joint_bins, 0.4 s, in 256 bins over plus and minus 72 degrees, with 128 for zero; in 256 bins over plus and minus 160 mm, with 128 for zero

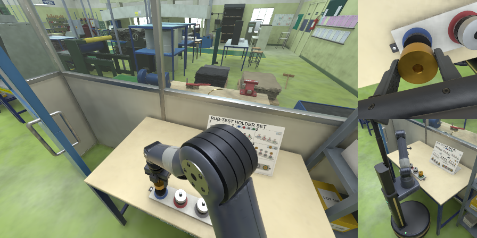R joints -59 39 88 0 53 60, 290 393 118, -1 0 -100, -1 -100 0, 55. Torso joints 534. Base. Camera 21 187 753, 74 29 -61, 37 -93 0

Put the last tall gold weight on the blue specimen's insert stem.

128 132 129 128 122 128 107 128 128 128 128
